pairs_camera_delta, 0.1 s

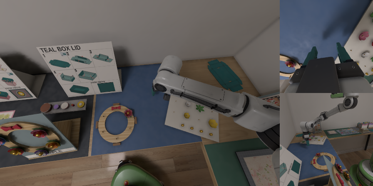R 118 -5 567, 0 41 91, 98 -17 8, 67. Base. Head 29 66. Camera 575, 0 -41 -91

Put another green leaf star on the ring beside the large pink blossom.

position x=+44 y=-26 z=+12 rotation rx=+0.0 ry=-0.4 rz=-0.9 | base forward=+0 left=+0 turn_left=+0.0
